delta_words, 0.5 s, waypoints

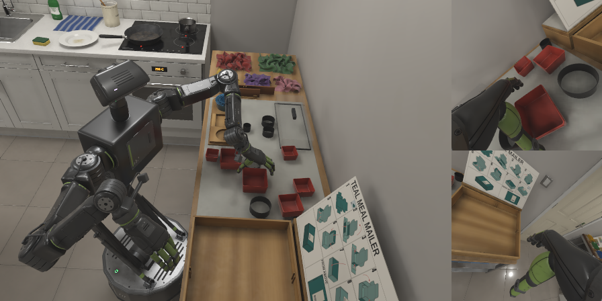R -150 832 466, 0 100 0, 90 0 -43, 96, tips 15 -12 123, 21 106 124, 4 106 125, -13 107 122, -28 104 102. L 177 1053 969, 0 100 0, -100 0 3, 96, tips 15 26 115, 21 -119 115, 4 -121 117, -13 -121 113, -27 -114 95. Base. Camera 1140, 3 69 72, 100 -5 0

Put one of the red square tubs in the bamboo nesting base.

R right 0 L away 2t500500500i500500500m500501500r500500500l499498498 B500500500
